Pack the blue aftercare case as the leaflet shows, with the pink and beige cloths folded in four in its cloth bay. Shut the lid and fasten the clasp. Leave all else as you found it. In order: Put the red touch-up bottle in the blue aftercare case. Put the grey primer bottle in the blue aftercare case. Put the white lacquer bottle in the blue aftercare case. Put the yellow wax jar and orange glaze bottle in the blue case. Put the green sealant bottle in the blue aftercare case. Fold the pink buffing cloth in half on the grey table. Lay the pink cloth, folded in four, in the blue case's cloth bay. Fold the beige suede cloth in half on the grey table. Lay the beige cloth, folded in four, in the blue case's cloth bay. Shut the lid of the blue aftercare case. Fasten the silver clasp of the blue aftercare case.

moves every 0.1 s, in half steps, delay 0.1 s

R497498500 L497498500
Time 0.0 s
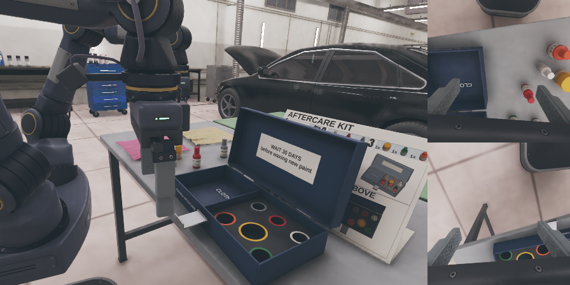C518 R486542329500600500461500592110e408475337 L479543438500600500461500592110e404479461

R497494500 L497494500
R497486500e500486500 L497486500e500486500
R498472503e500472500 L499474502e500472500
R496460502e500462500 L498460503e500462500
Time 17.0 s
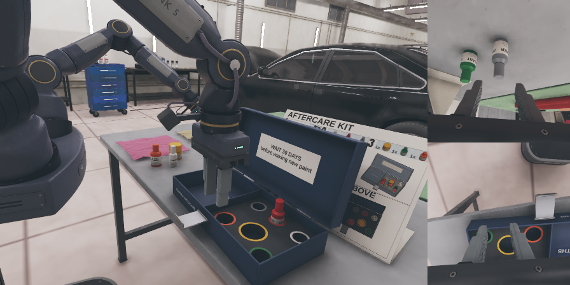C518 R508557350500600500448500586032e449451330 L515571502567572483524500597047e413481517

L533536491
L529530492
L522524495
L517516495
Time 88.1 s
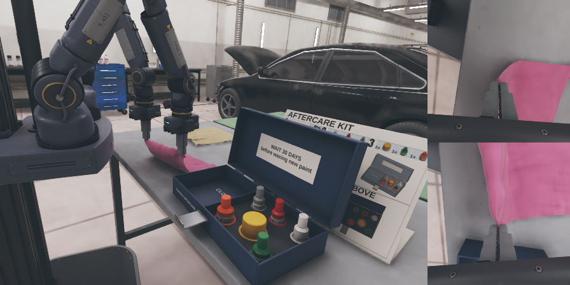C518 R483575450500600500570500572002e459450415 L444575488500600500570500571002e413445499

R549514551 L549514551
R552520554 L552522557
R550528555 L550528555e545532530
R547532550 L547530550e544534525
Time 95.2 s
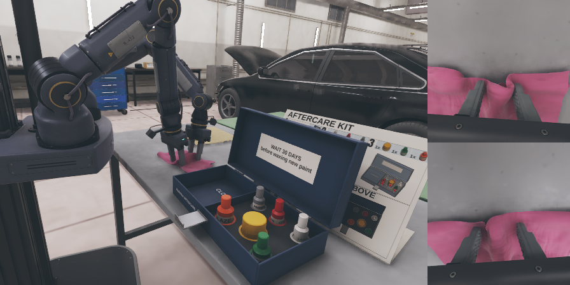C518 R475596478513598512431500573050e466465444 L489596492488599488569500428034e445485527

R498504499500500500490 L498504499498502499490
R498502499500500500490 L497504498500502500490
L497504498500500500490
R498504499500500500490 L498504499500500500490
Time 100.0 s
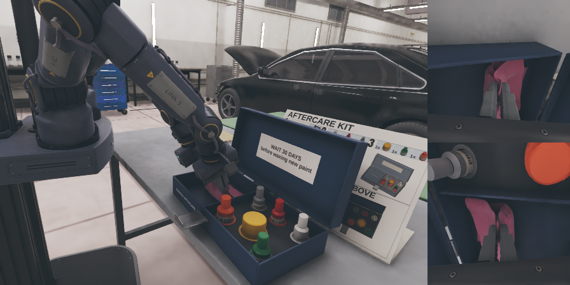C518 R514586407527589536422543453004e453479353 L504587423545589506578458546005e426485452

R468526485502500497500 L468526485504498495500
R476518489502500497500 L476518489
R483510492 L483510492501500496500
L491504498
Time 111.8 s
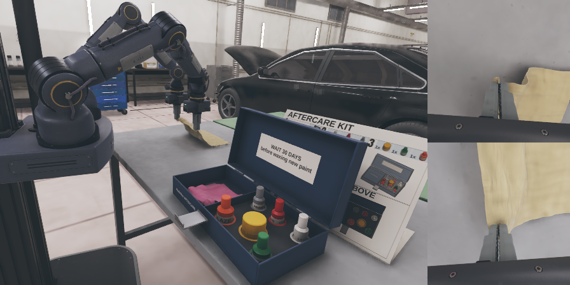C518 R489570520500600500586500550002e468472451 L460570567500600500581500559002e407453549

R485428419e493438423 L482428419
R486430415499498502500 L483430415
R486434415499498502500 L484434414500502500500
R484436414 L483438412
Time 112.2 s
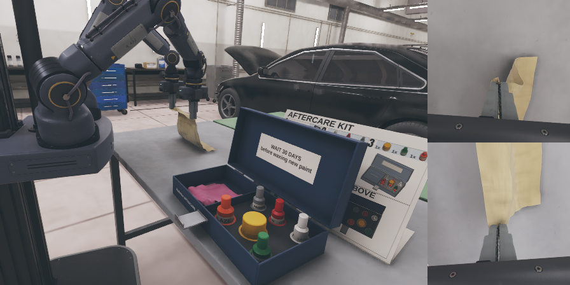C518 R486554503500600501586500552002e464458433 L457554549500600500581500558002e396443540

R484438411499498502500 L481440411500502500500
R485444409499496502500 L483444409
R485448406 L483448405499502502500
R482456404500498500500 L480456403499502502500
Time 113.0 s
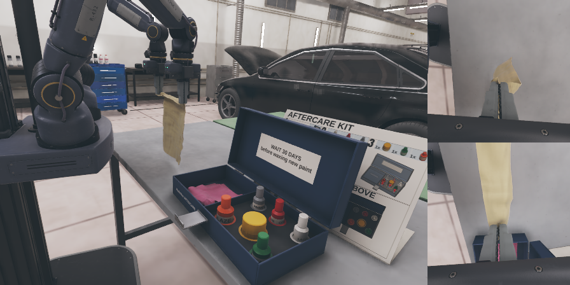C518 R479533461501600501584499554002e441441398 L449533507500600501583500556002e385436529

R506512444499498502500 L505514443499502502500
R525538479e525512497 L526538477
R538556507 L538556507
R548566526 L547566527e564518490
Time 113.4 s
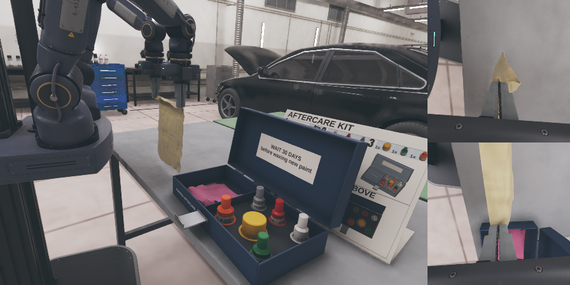C518 R482538452500600500583500555002e444443397 L452538498499600500583501556002e395438526

R554570535 L553570537
R556570539 L554570541
R556566539 L557568540
R559562542 L560566543
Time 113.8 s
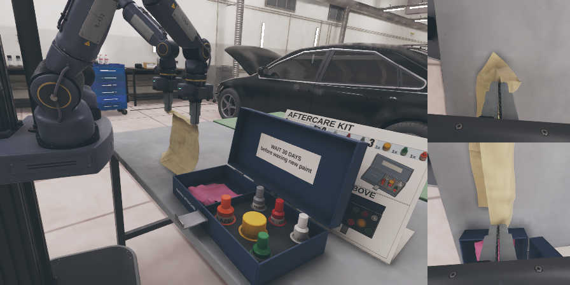C518 R494554460499600500583501555002e461452407 L464553505499600500583501556002e411445525

R562556544 L564558545
R568548546 L568548549
R571538549e552564544 L570538550500500497500
R573532550e548566543 L573532550
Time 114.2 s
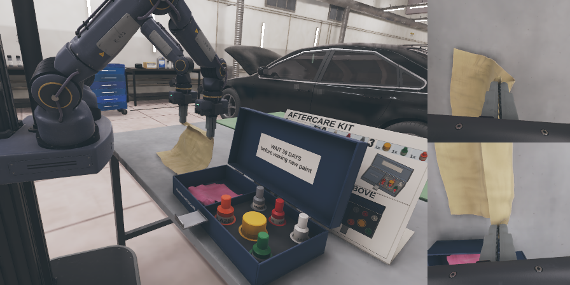C518 R509566469499600500583501555002e473464418 L479566515499600500583501556002e424456529

R577530551 L576530553
R571524549 L571526549
R563522543 L562522544
R546516532 L545516533
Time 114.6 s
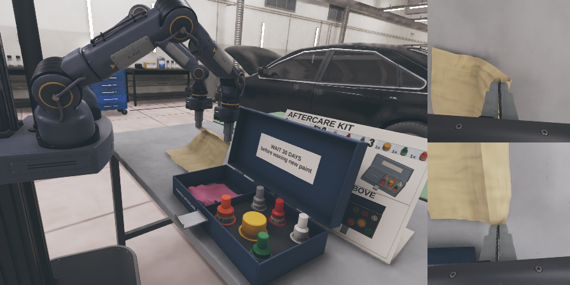C518 R525572480499600500583501555002e481479428 L495572526499600500583501556002e434468533

R526508518 L528508520
R512502507 L511502509
hold
hold
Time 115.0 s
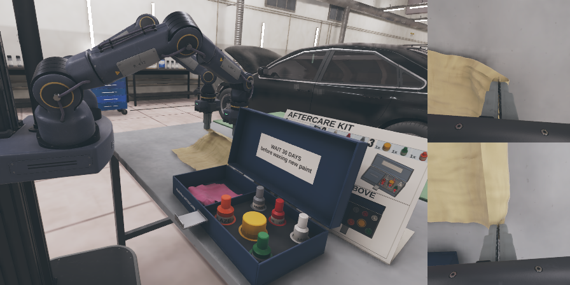C518 R531574484499600500583500555002e482483431 L501574530500600500583500556002e436471533

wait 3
R497498500
R496498502 L499498502
hold
L497500500
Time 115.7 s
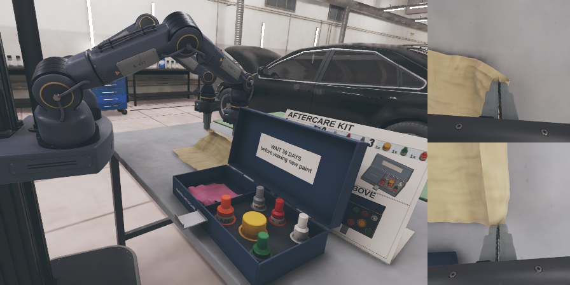C518 R531574484500600500583500555002e482483432 L501574530500600500583500556002e436471533

hold
hold
R489500494 L488500496
R478502485 L477500487500502500500
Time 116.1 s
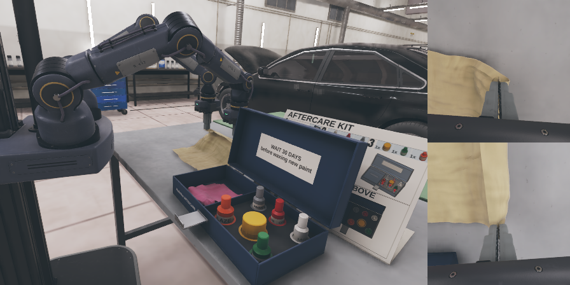C518 R531574484500600500583500555002e482482431 L501575530500600500583500556002e436471533

R462502475 L463502476
R446506465500502500500e491468467 L449506467500502500500
R437512457500504500500e489466463 L439512464500504500500
R431518455e485466468 L433520459
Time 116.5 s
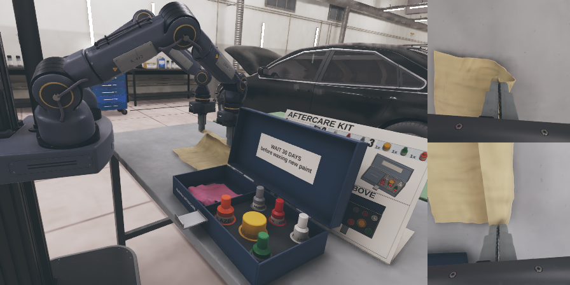C518 R521576478500600500584500554002e480475424 L492576525500600500584500554002e432465532

R431526455500502500500e487472474 L434528458500502500500
R436532459500502500500e491482483 L439532461502504501500
R443534462500502500500e493488489 L445534466
R448534466e497494495 L451536469500502500500
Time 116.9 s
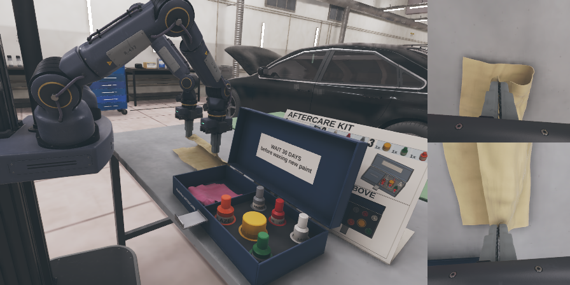C518 R507582469500600500585500553002e477469420 L478582516500600500585500552002e431462527

R457532474 L459532475
R465528480 L467526481
R477520487 L477520487
R486512492 L486512492
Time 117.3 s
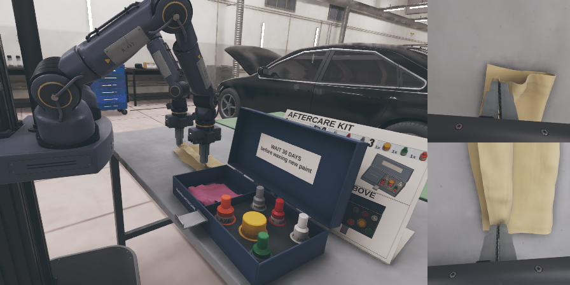C518 R499589464500600501585500553002e477469420 L470589511500600500585500552002e433463523

R491504495498502499500 L492504497
hold
R498498499500500500500
hold
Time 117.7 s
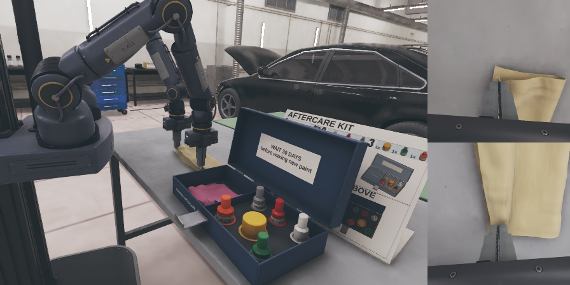C518 R497590463500600500585500552002e476469421 L469590510500600500586500552002e433463523

hold
hold
R499498502500500500524 L497500500500500500524
hold
R498500499
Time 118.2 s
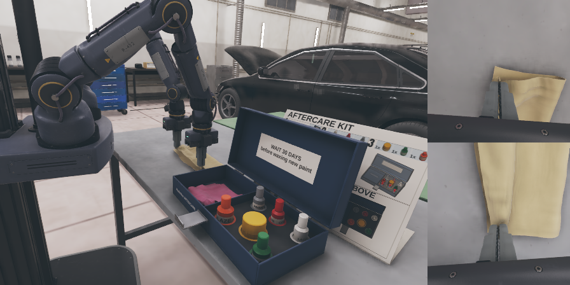C518 R498590463500600500585500552002e476469421 L469590510500600500585500552002e433463523

hold
hold
hold
hold
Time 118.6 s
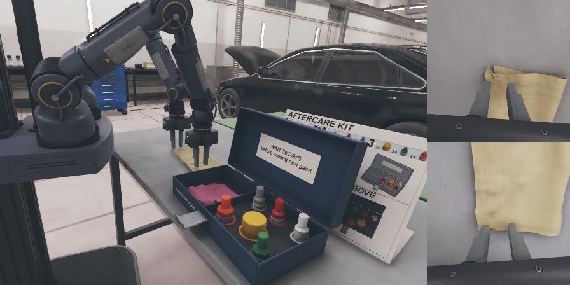C518 R498591463500600500585500552026e477469420 L469591510500600500586500552026e433463523

hold
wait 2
R497486500 L497486500
R497472500500498500540 L500472500500502500540
R495460503498490499540 L507460501498510499540
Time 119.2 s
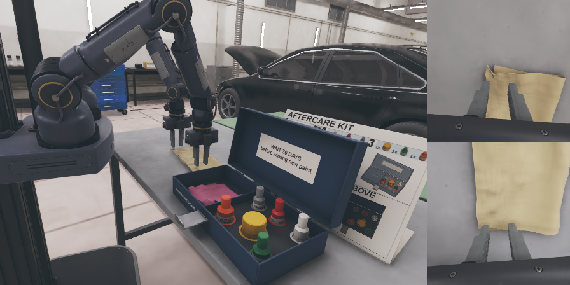C518 R497588463500600500585500553026e475467420 L469588510500600500586500551026e432461524

R489458507498480499540 L516458502498520499540
R482464516497466498540e488486493 L530464504496534499540
R477474520497452495539e492492501 L542474502494548498540
R473484524495440493500e495494509 L549486503494558498527
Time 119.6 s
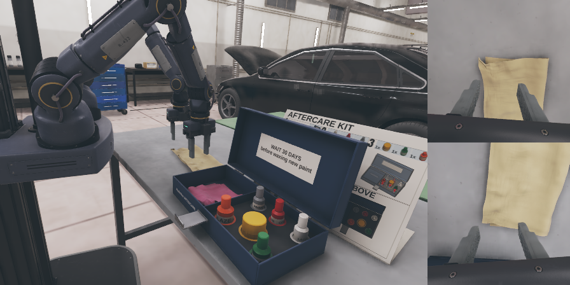C518 R494580466502600499570499572069e472463418 L476580511500600497596500529067e429461530

R470492528495436493500 L553492501493564499500
R470498528497436495500 L553496494493566499500
R472496532497434495500 L551496487493568499500
R477496533498434493500 L550496479492566501500
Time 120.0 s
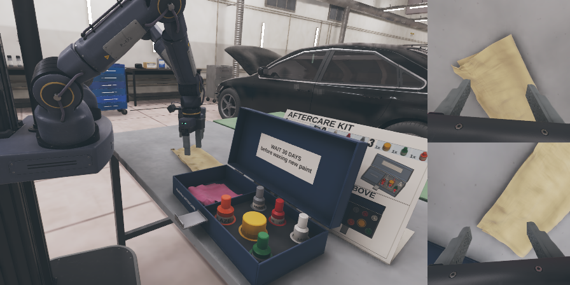C518 R489579472508600498527500596079e472463422 L487579509498600492598501479080e433470537

R478496534501436493500 L548496475493564502500
R479496537501434493500 L546496470495566503500
R481496536501436493500e507510508 L545496469495566503500
R480496535501440493500e508512503 L542496472493562502500
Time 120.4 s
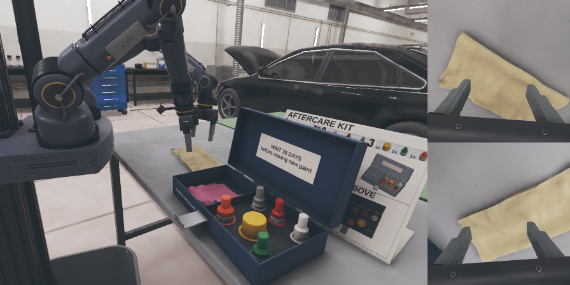C518 R484579480513599504478500597079e472463425 L498578504490599490576501436080e441481535

R482496529502448494500e506510505 L537498479493554502500
R488496521501462496500 L525498484496538502500
R492498514500474497500 L516498490499524502500
R494500508 L507498495500512500500
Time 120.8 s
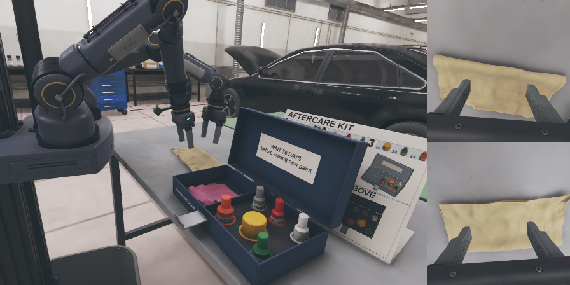C518 R482578485515599508449501586079e472464426 L505578500485598491553500415080e446489531

L501498498
hold
R498498499
R498500499 L498500499
R500508500 L495508496
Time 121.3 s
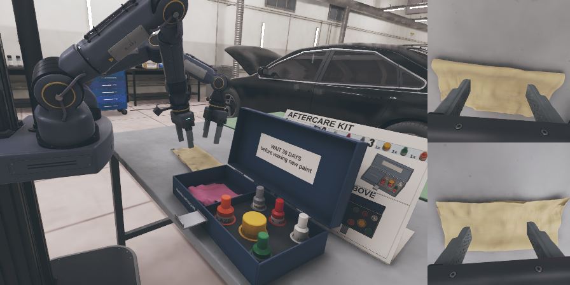C518 R482578485515599508448501586079e472465426 L505578500485598491552500414080e446490531

R503520500 L492520494
R506538499501502498500 L489538488500502500500
R507550501 L485552483500504500500
R507554501502504501500 L484554482
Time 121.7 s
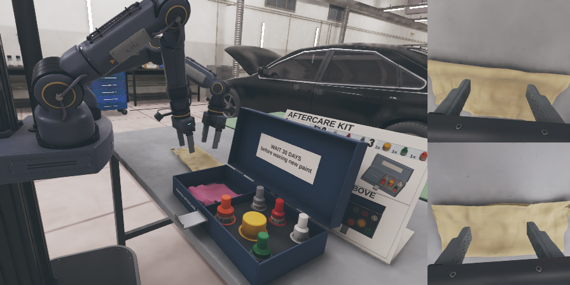C518 R483586486515598509449500586079e475469430 L503586497485598491550500414080e447493530

R506550499 L486548486498502499500
R504536498 L491538493
R500524500 L495526496500502500500
R498514499 L497516498
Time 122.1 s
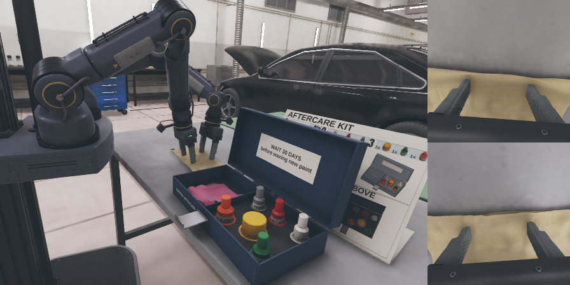C518 R484595486515599509450500587079e477474434 L501595495485598491549500413080e449497529

R498508499 L498508499
hold
hold
R498504499500502500490 L497504500500500500490
R498504499500502500490 L497504500500500500490
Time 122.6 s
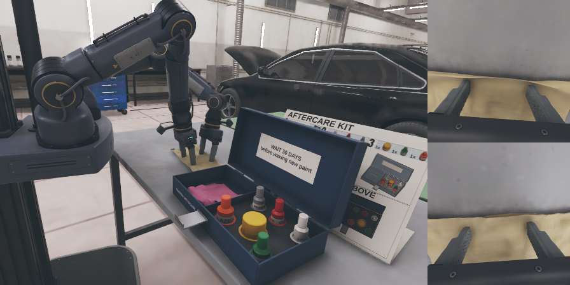C518 R484596486515598509451500587079e477475434 L501596495485598491549500413080e449498529

R498504499500500500490 L497504500500500500490
hold
R498504499500500500490 L498504499500500500490
R498504499500500500490 L498504499500500500490
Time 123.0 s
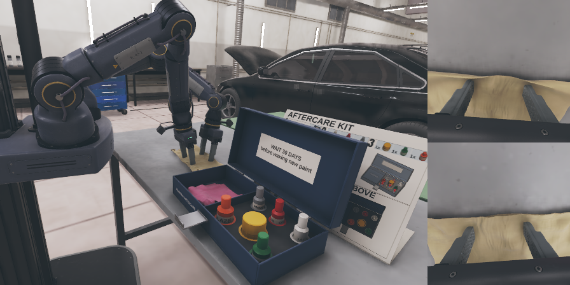C518 R484596486515598509451500587063e477475434 L501596495485598491549500413070e449498529

R498504499500502500490 L497504500500500500490
R498504499500502500490e505508497 L497504500500500500490
R496504499500500500490 L497504500500500500490
R496504499500500500490 L498504499500500500490
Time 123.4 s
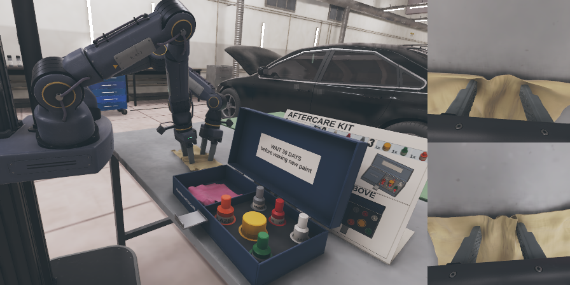C518 R484596486515598509451500587043e478475434 L501596495485599492549500413058e449498529

R497504498500500500490 L497504500500502500490
R497504498500500500490 L496504499500502500490
R497504498499502502490 L497504500500500500490
R497504498499502502490 L497504500500500500490
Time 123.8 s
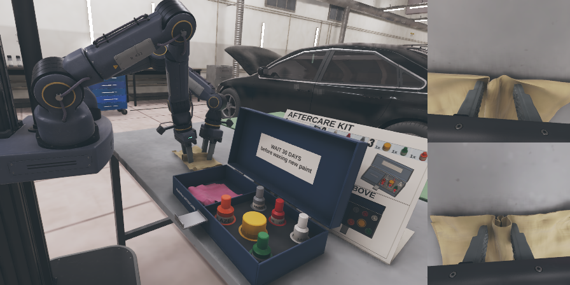C518 R484596486516598509451500587024e478475434 L501596495485599492548500412038e449498529

R497504498500500500490 L497504500500500500490
R497504498500500500490 L497504500500500500490
R497504498500500500494 L497504500500500500490
R497504498500500500494 L497504500500500500490
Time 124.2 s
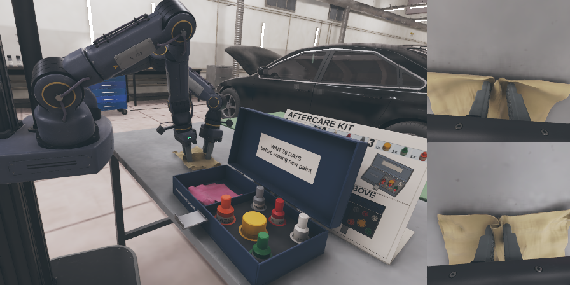C518 R484596486516598509452500588006e478475434 L501596495485599492548500412019e449498529

R497504498 L497504500500500500490
L497504500500500500494
L497504500500500500495
R497504498499502502490
